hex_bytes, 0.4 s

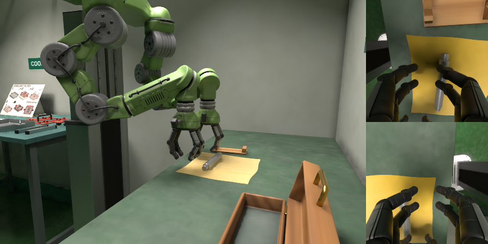R 8 256 835, 0 100 0, -91 0 41, 34, tips 18 -25 146, 18 25 146, -18 25 146, -18 -25 146. L 92 261 955, 0 100 0, 91 0 -41, 35, tips 18 25 147, 18 -26 147, -18 -25 147, -18 26 147. Base. Camera 311, 0 17 99, 100 0 0

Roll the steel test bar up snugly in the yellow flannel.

6A679A886800800800BB380080080080080080080080080080080080089A77B851800800800B98800800800800800800800800800800800800800800800
